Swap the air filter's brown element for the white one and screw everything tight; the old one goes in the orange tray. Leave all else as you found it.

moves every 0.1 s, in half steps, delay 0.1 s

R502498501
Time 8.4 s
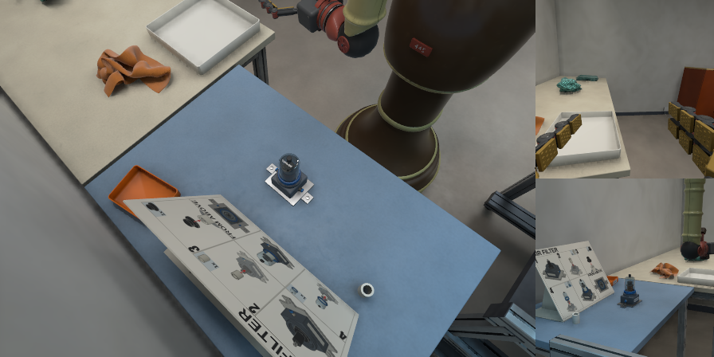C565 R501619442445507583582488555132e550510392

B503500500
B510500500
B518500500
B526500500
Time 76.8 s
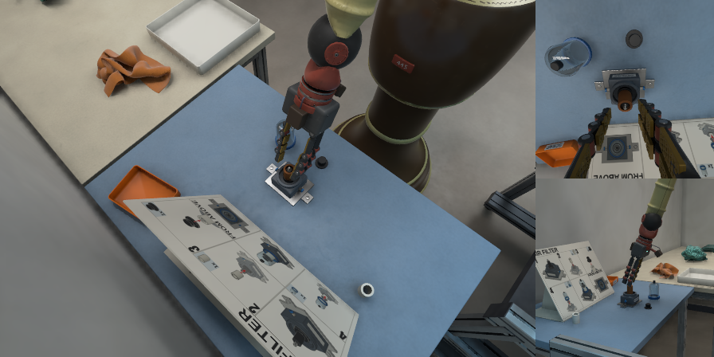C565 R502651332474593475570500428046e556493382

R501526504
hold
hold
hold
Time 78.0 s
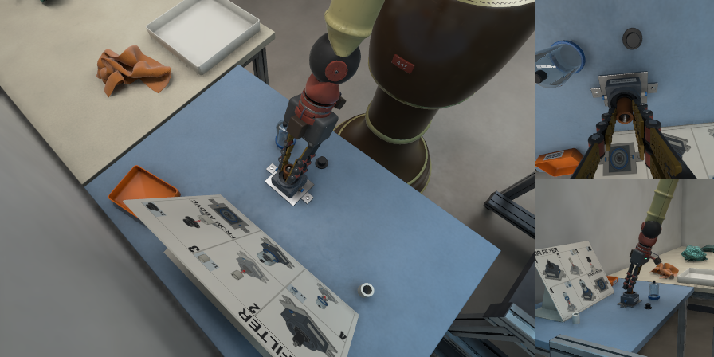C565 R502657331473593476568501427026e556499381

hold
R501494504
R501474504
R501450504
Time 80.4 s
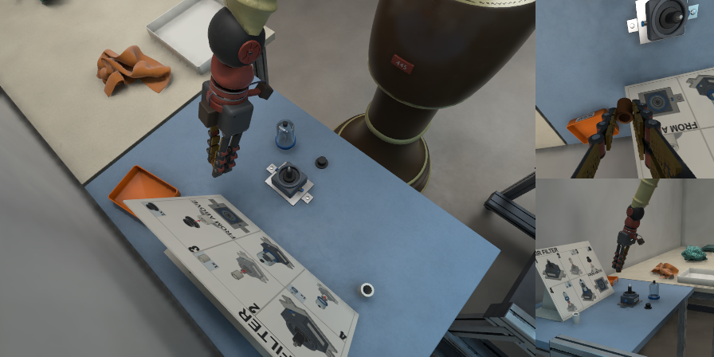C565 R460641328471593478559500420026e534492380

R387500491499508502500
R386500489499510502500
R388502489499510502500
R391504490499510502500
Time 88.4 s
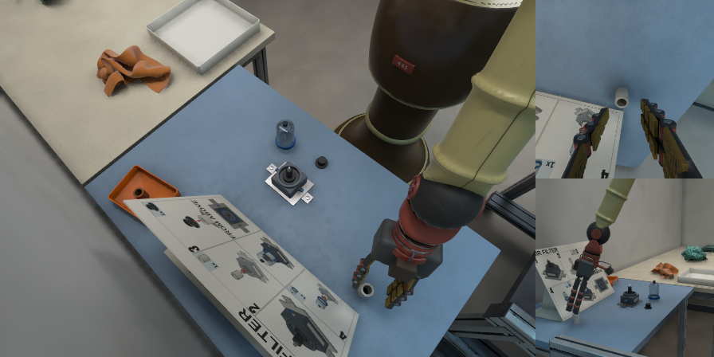C565 R541659265487594469593500463054e573505340

R489538505500504500500
R492550507
R494540502
R499522502
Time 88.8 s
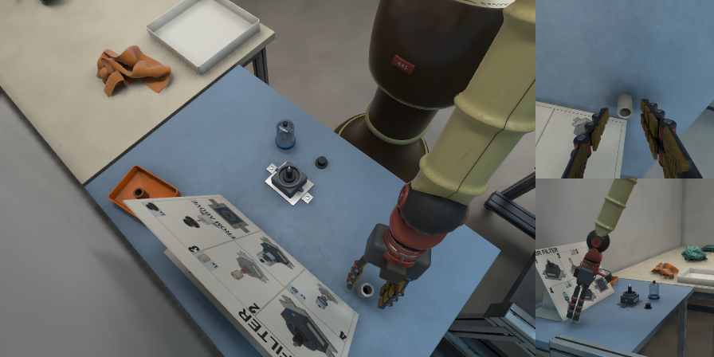C565 R540667266487594470592500461054e571511338

R501504502
hold
hold
hold
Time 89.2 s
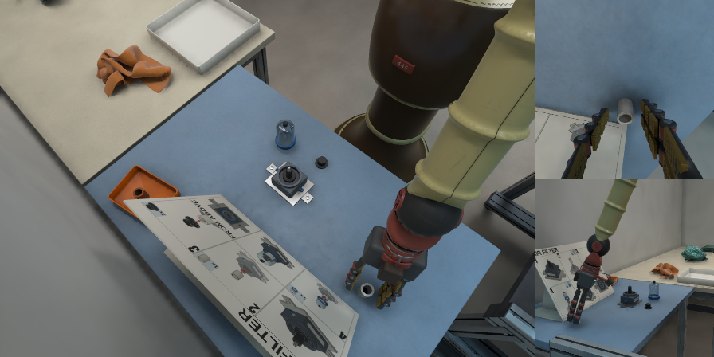C565 R540669266487594469592500461054e570513337

hold
R501496502500500500460
R501496504499502498460
R501496504500500500460
hold
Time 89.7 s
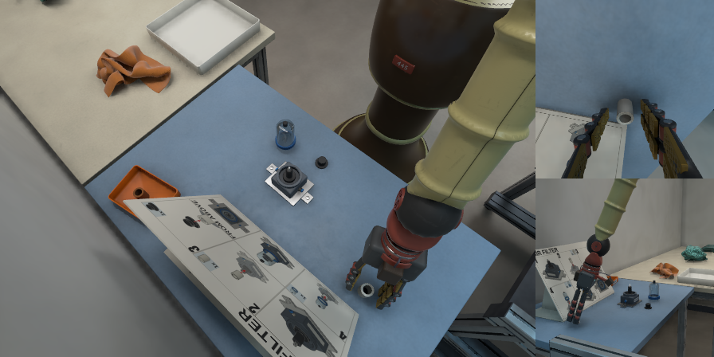C565 R540669266487594469592500461053e570513337

R499494502500500500460
R499496502500500500460
R501496502500500500464
hold
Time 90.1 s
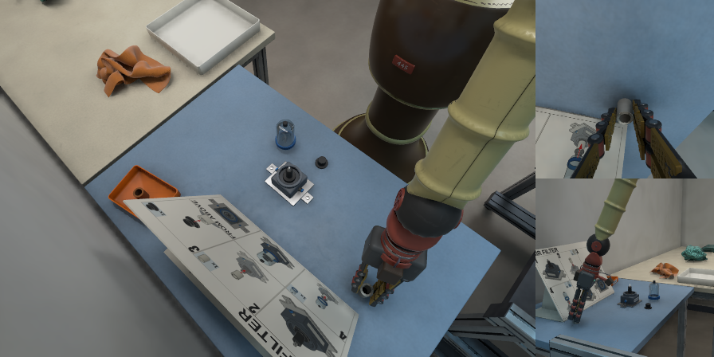C565 R540669266487594470592500461026e570513337

hold
R499492502
R499468502
R499440502
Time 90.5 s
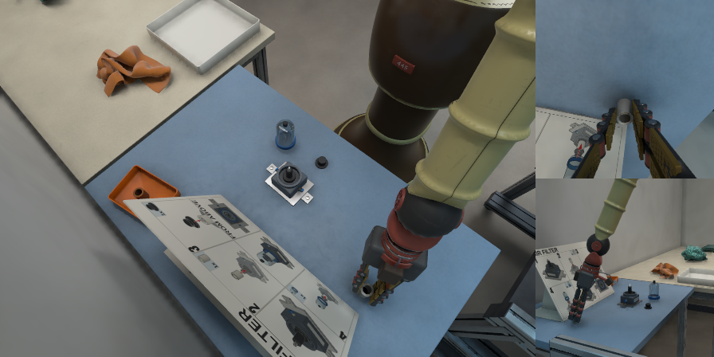C565 R540669266487594470592500461025e570513337

R499408504
R499394511
R486392525500502500500
R474406545500506500500
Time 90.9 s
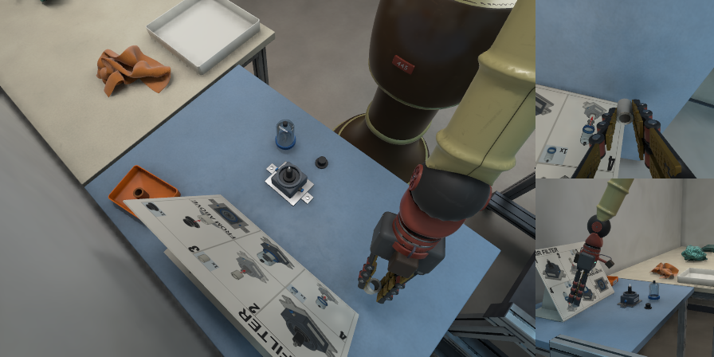C565 R540650267487594469592500461025e573500343

R460434570499512498500
R449462588501518498500
R441484598502520499500
R440494601502520501500
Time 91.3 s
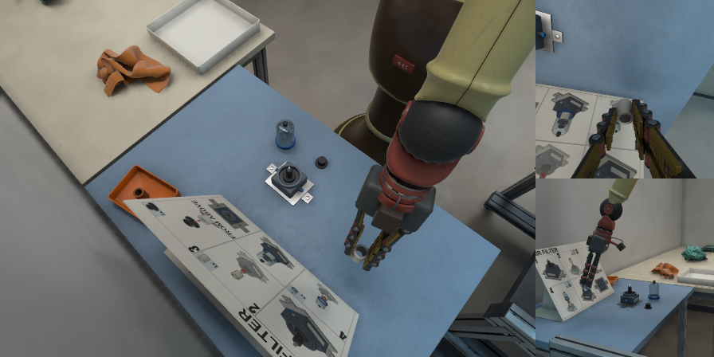C565 R531638282484594470588499452025e571487355

R443500604502520501500
R442500602502520499500
R440500603502520499500
R439500603500518500500
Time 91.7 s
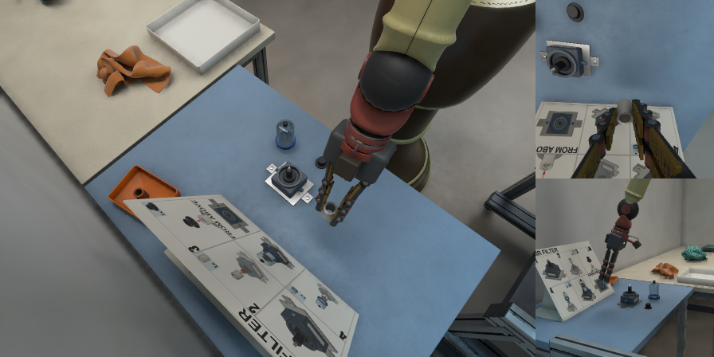C565 R519638302480594473580500440025e564482364

R438498601500518500500
R442500600502518499500
R447502589500518500500
R455506574500516500500
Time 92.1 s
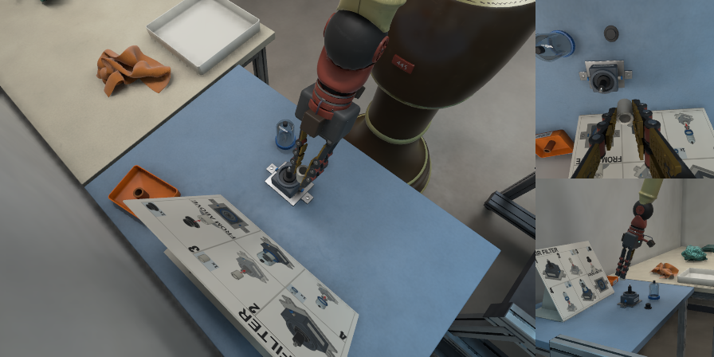C565 R508639323477594476572500431025e557480373

R469520551
R483528528
R491522511
R497506503
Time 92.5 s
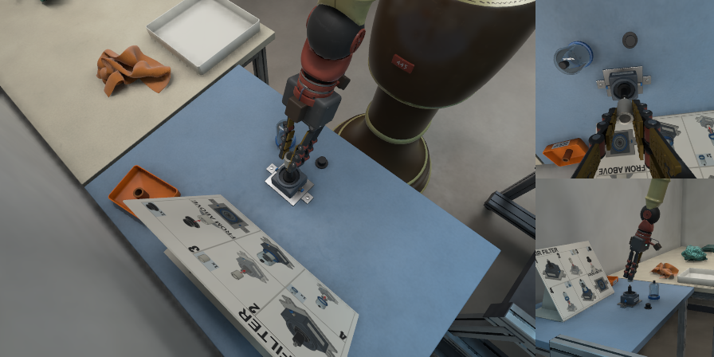C565 R503644332476594477568499427025e551482376

Re514516511
Re514516511
Re514516511
Re514516511
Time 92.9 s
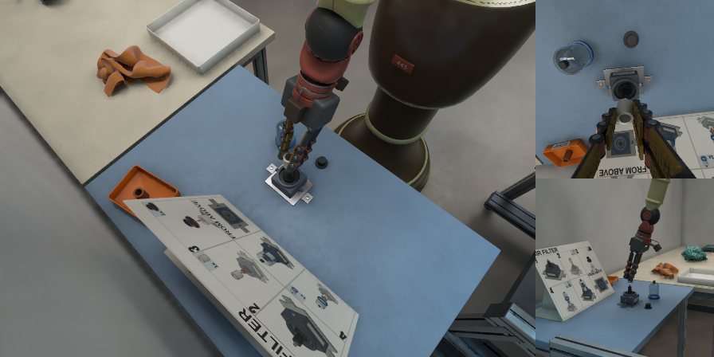C565 R502644332476594477568500427025e550483376

Re515516510
R502496501
R502496501e516516512
Re516518512
Re515518510
Re515518510
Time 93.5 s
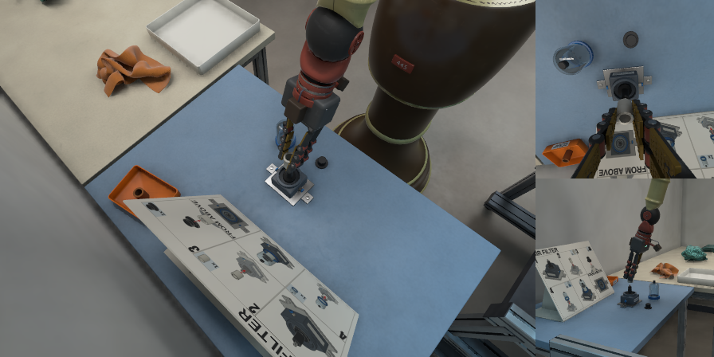C565 R502644332476594477568500427025e550483376

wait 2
R502510501
R504522501
R502530501501500502500
R500530500
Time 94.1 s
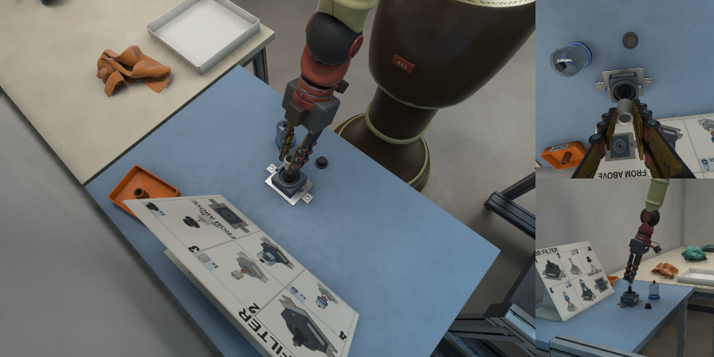C565 R503647331476594477568499427025e549485375

R501530502
R501530504
R501528504
R504524505
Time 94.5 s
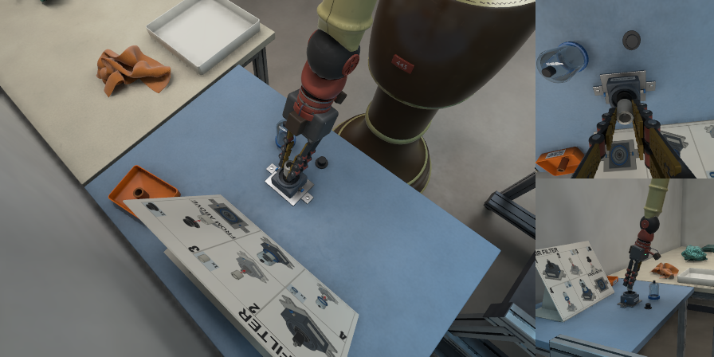C565 R502654331475594477568500427025e547490372

R504514505
hold
hold
R501496502500500500500
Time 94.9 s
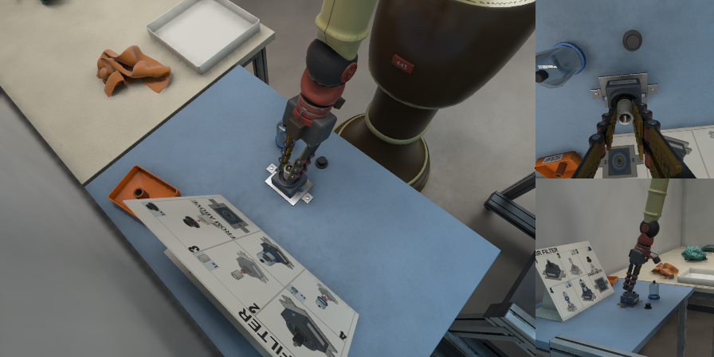C565 R502657331475594477568500427025e545493371

hold
hold
hold
hold
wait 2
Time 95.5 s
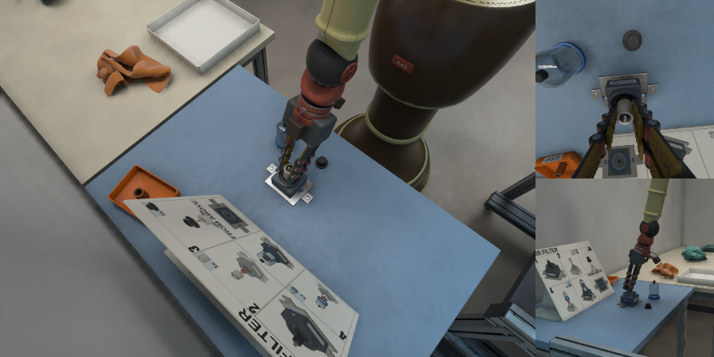C565 R502657331475594477568501427025e545493371

R501496502499500498500
hold
hold
R501500504500502500521
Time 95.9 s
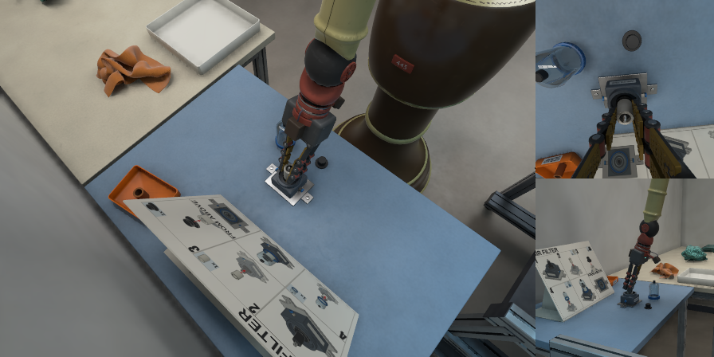C565 R502657331476594477568500427025e545493371

R504502505
R504502505500500500500
hold
hold
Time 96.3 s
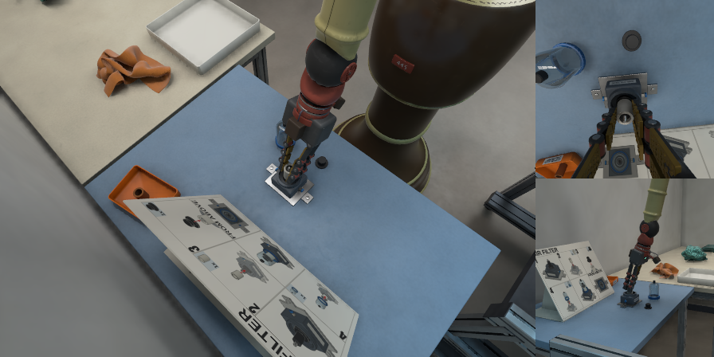C565 R502657331475594478568500426026e545493371

R501494502
R501470502
R501448502500498500500
R501442502504486499500
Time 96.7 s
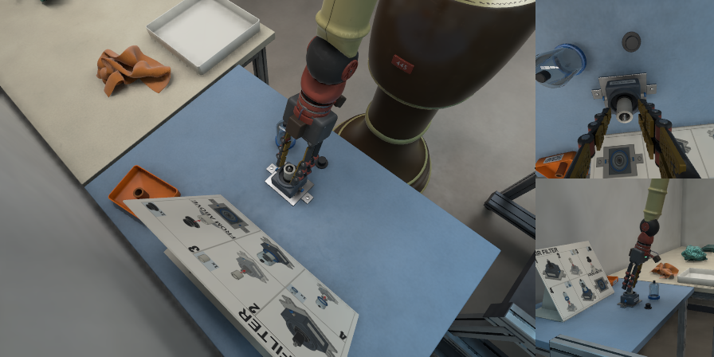C565 R503654331476594478568500426046e546492371

R503448503508472498500
R506456507510466497500
R516466512509464495500
R529480521508462493500
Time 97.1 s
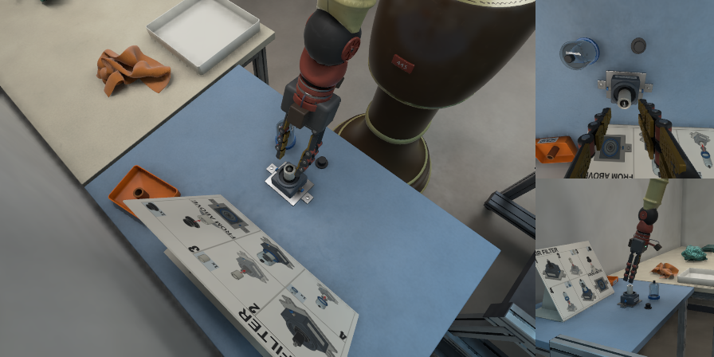C565 R504645332480596480580504441046e550484376

R540492530509460495500
R546502535512462497500
R547506534512464497500
R544512531512464497500
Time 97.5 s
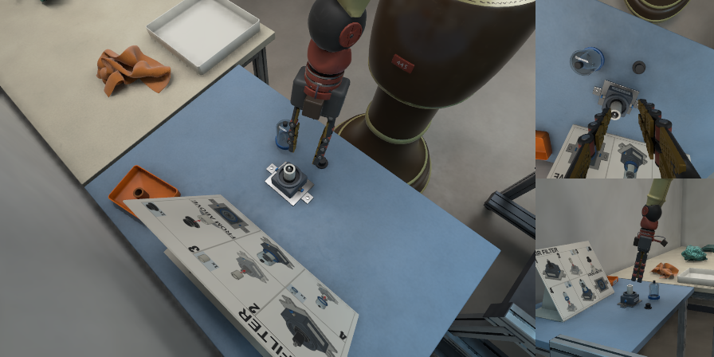C565 R512644337488598483594505465046e554481380

R542518529512462497500
R534524525512462497500
R527528521512464497500
R520534517512464497500
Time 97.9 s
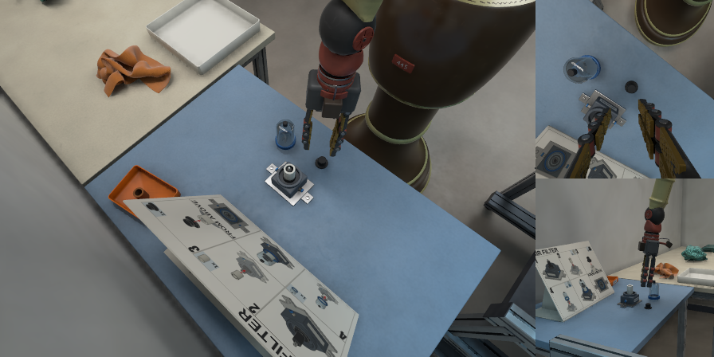C565 R521648342495599489600505492046e554482379

R514538513510464497500
R509544510510464497500
R506546507510464499500
R502540506510470499500
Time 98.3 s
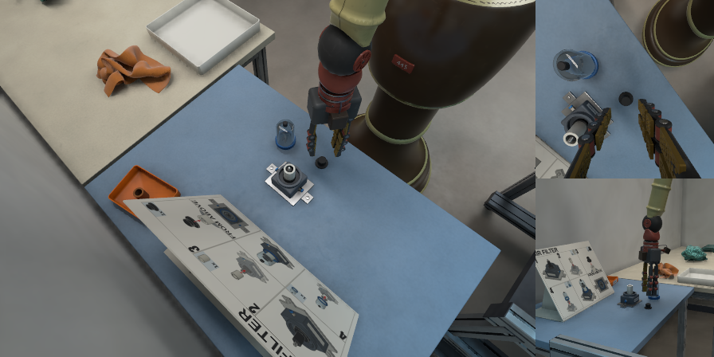C565 R523658344499600496598502519046e551489374

R501530502506478498500
R501514502502488499500
hold
hold
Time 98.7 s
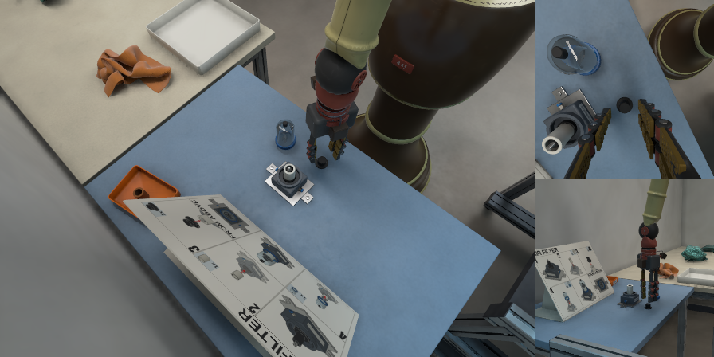C565 R523664344500600500594500533046e548495370

hold
hold
hold
R497496503
hold
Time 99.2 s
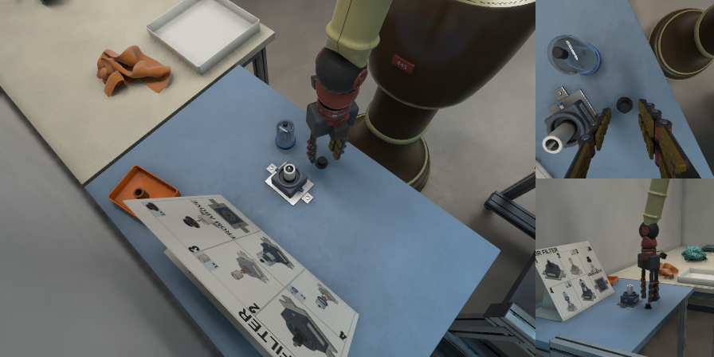C565 R523663344500600500594500533046e549495370

hold
Re525524522
Re525524522
hold
R501498502
R501502502500498500500
R501510502500492500500
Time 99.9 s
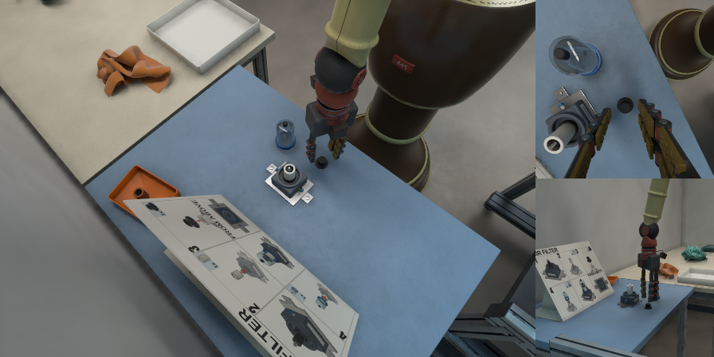C565 R523663345500600500595500533046e548495370

R501520502500486500500
R501528504500482500500
R501528504500482500500
R501522502500486500500
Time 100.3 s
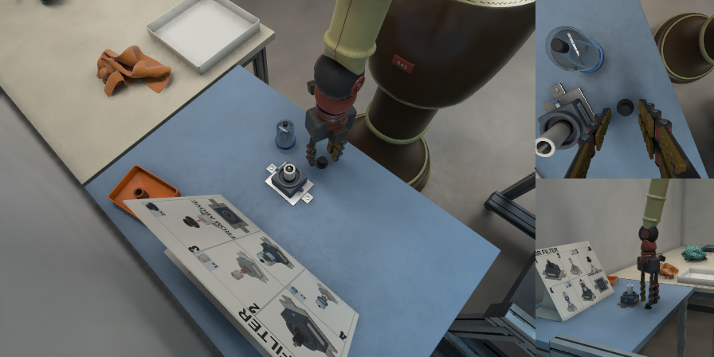C565 R523668344500600500591500541046e547499368

R501514502500490500500
R501504504
hold
hold
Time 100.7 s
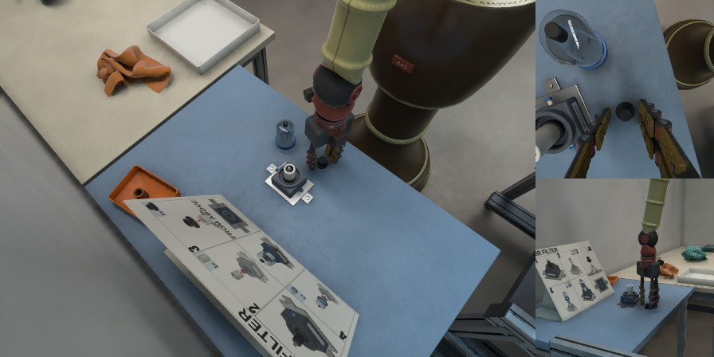C565 R523672344500600501588500548046e546502366

hold
R501498502500500500460
R501498502500500500460
R501496502500500500460
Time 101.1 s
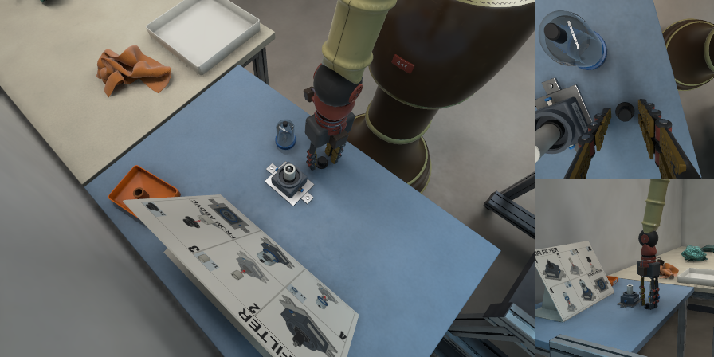C565 R523671344500600501588500548046e546502367

hold
hold
R499498502498500501460
R499498502498500501462
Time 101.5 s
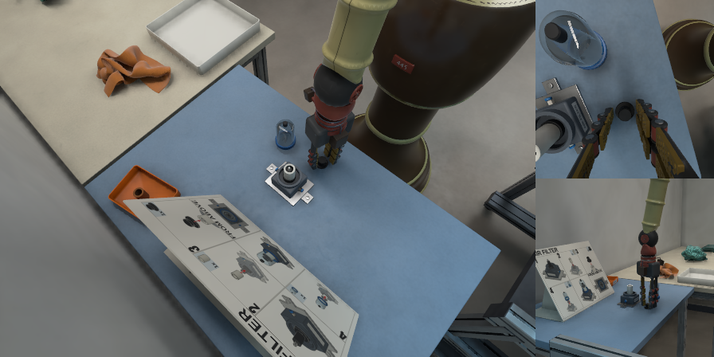C565 R523671344500600501588500548034e546502366

hold
hold
R501494502500498500500
R501484502500492500500
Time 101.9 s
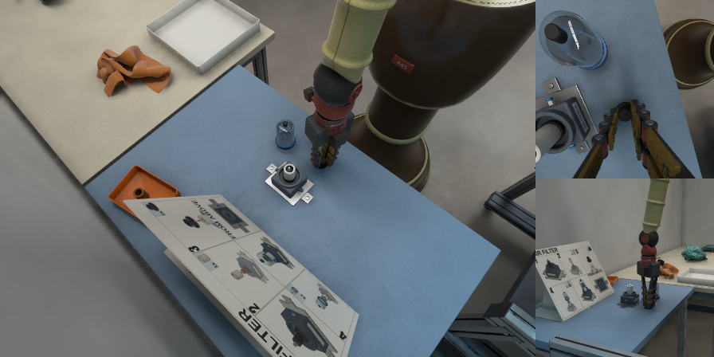C565 R523671344500600500588500548020e546502367

R501472502500482500500
R501460504500472500500
R501452504500466500500
R501448502499464498500
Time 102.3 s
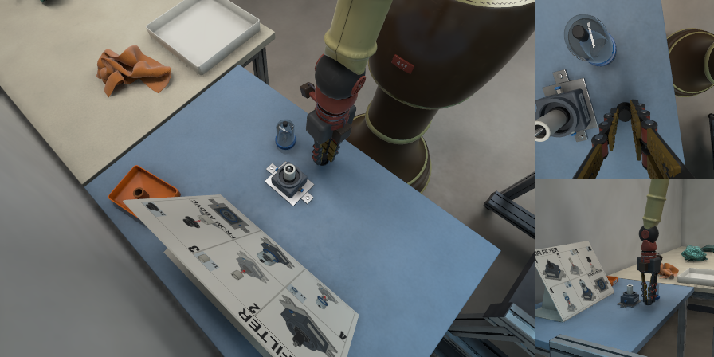C565 R523666344499600500579500561020e547498368

R501450502499464498500
R498450501500464500500
R498450501500464500500
R496454499500464500500
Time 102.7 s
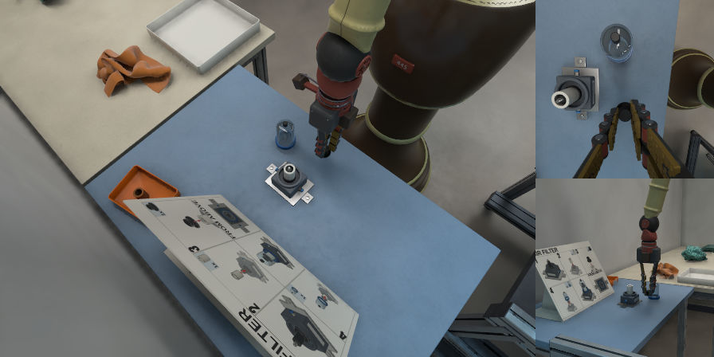C565 R523655344500600500561500579020e551490373

R493460498500464500500
R488464495502464499500
R483468492500464500500
R478472488500464500500
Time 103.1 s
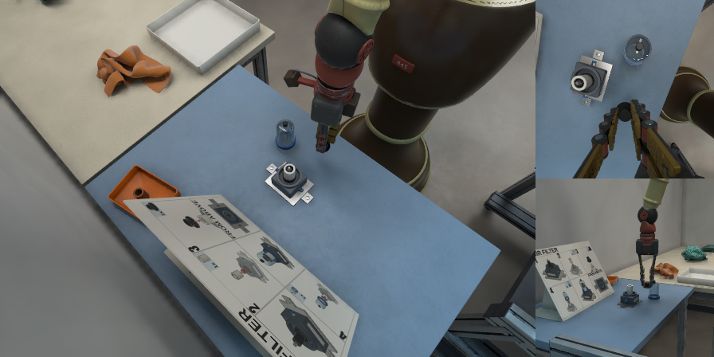C565 R521647343500600500538500593020e554484376

R475476484500464500500
R470480482499464498500
R463486480500464500500
R457492475498464501500
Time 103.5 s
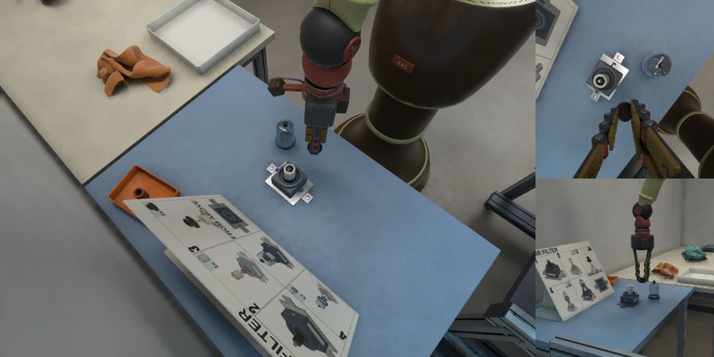C565 R515643339500600500512500599020e554483377

R455496474498464501500
R457498475498464501500
R457498475500464500500
R467506480501464502500
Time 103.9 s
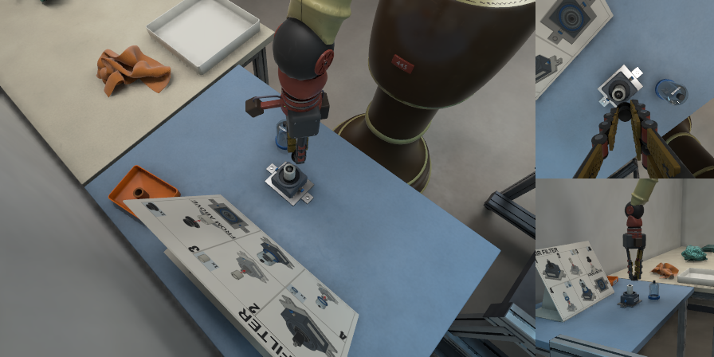C565 R506643334500600500485500599020e550487375

R478514488499466502500
R491518496498474501500
R498512501498482501500
R501506502498490501500
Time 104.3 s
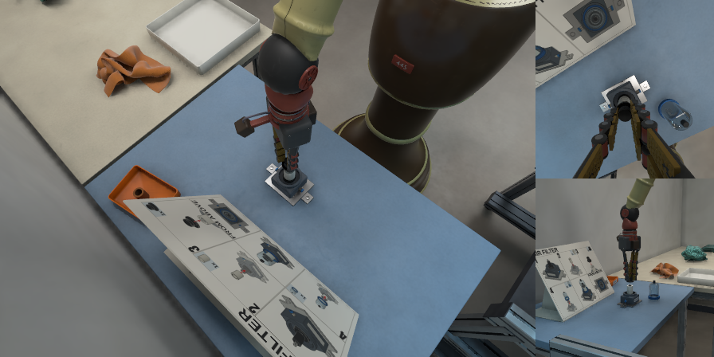C565 R502647331500600500464500593020e547491373

hold
R501498504500498500500
hold
hold
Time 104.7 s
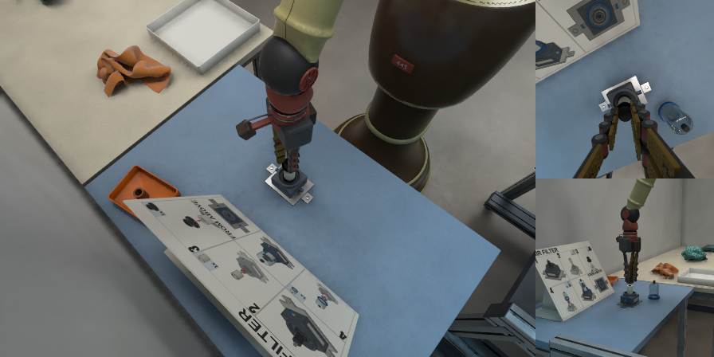C565 R502647331500600500461500592020e546492372

R501502502
R501506502
R501510502
R501508502
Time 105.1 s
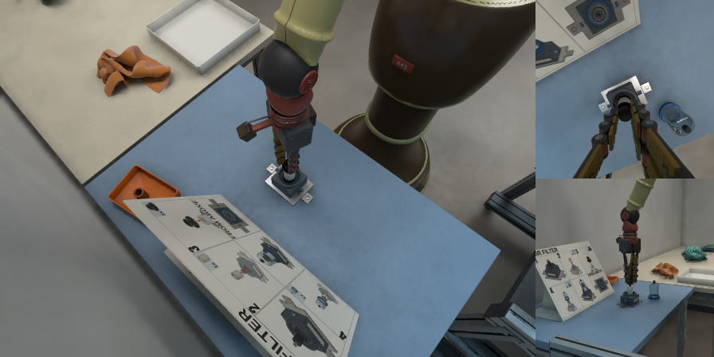C565 R502649331500600500461500592020e546492372

R501504502
hold
hold
R501500504500516500500
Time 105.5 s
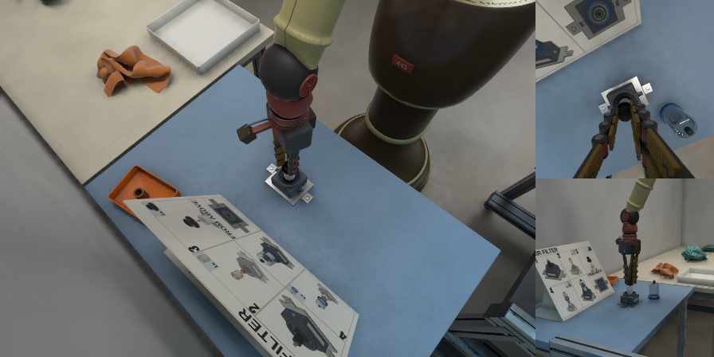C565 R502650330500600500461500592020e546493372

R501500504500534500500
R501500504500554500500
R501500504500570500500
R501500504502590499500
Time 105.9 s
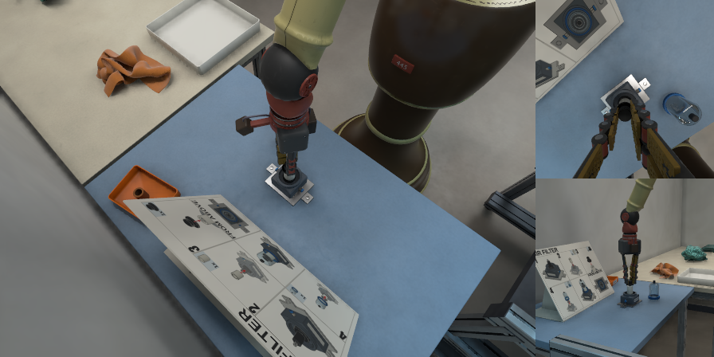C565 R502650331500600500488500599020e546493372

R501500504502604499500
R501500504500612500500
R501500504500612500500
R501500504500612500500
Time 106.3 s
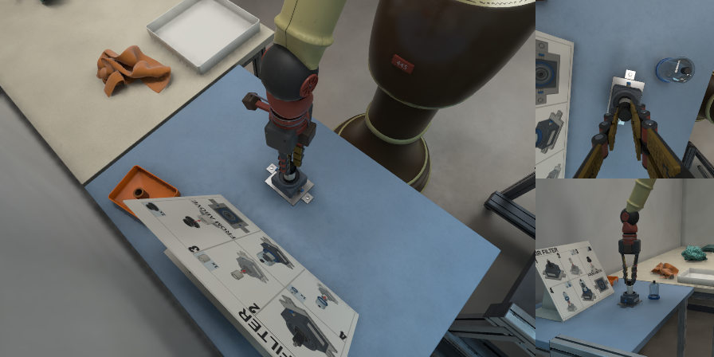C565 R502650331499600500559501581020e546494372

R501500504500612500500
R501500504499614498500
R501500504499614498500
R501500504500612500500
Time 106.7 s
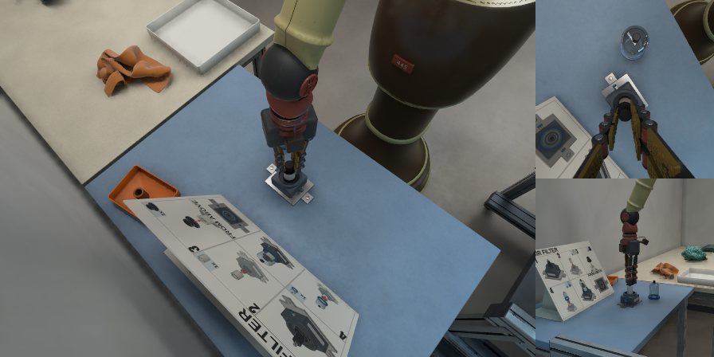C565 R502650331500600500599500513020e546494372

R501500504502612499500
R501500504499612498500
R501500504500614500500
R501500502500614500500
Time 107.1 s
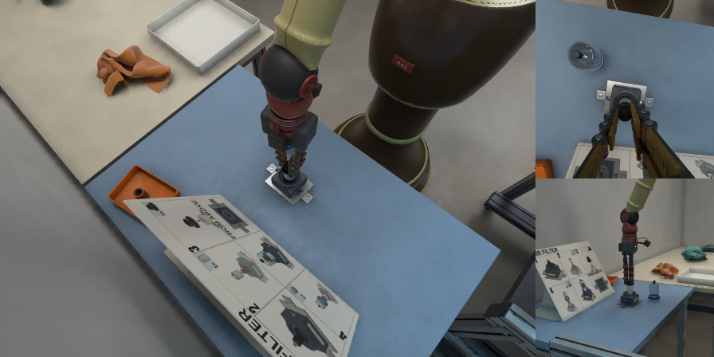C565 R502650331500600500578500437020e546494372

R501500502499612498500
R501500502500612500500
R501500502500612500500
R501500502500614500500
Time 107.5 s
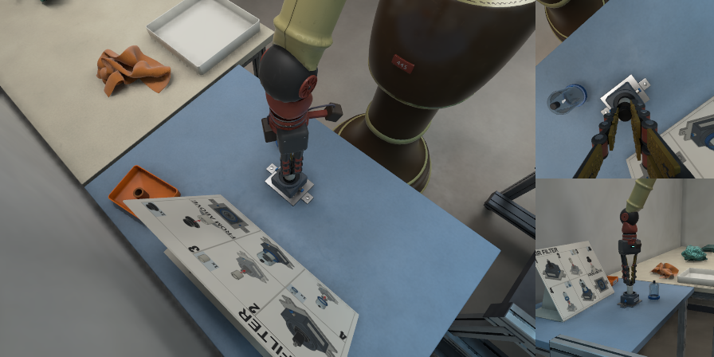C565 R502650331500600501508501400020e546494372

R501500502500614500500
R501500502500612500500
R499498502500612500500
R499498504500612500500
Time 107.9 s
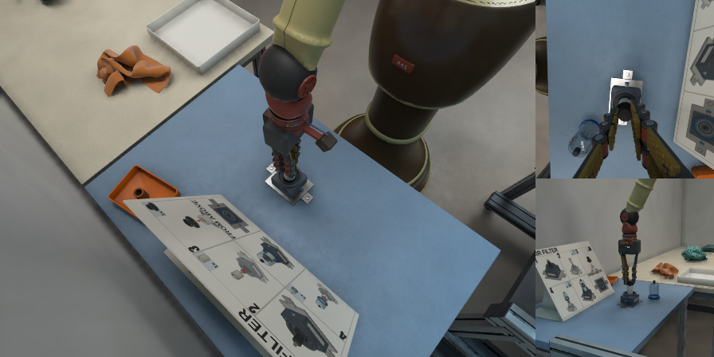C565 R502650331501600500433501425020e546494372

R499498504501614502500
R499496504501614502500
R499496504500612500500
R499494504500610500500
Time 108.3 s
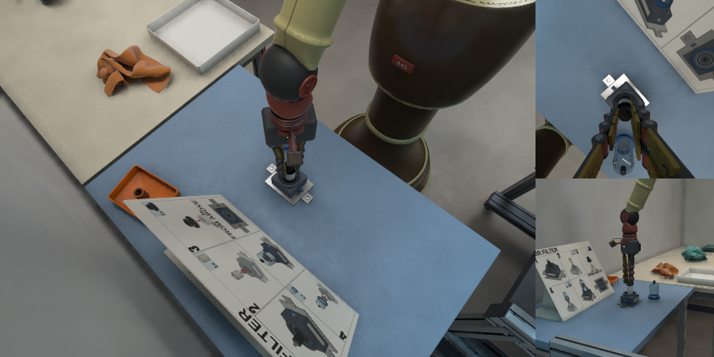C565 R502650331500600500400500498020e546494372

R499494504500604500500
R499494504500566500500
R499494504502526499500
Re490500488
